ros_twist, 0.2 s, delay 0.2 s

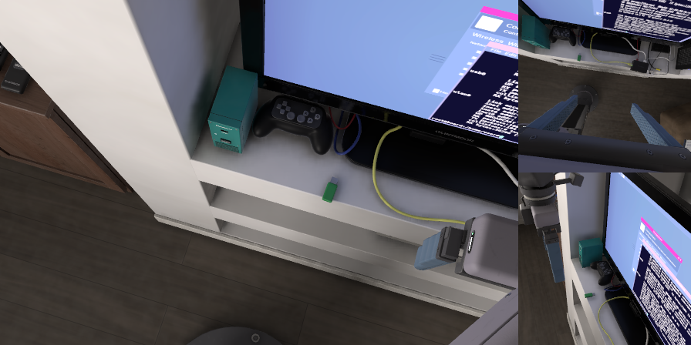R 364 -223 394, 6 -5 -100, -1 -100 5, 123. Camera 246 -11 963, 27 8 -96, 29 -96 0

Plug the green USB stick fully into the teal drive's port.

twist: {linear: {x: 0.120, y: 0.052, z: -0.191}, angular: {x: -0.27, y: -0.63, z: -0.08}}
gripper: {position: 0.097}
